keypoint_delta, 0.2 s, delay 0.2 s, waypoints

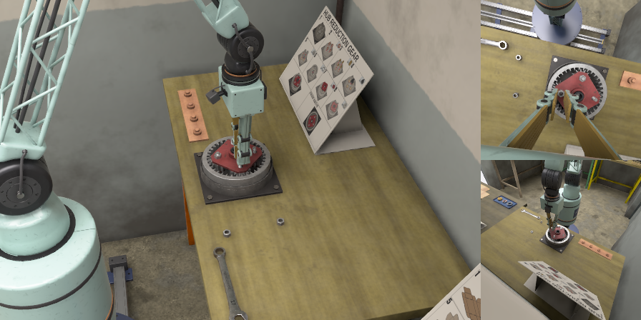R -9 1025 1222, 0 100 0, -29 0 96, 17. Camera 1938, -1 65 76, 100 1 0

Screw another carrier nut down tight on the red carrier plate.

R500512500498500504502500496
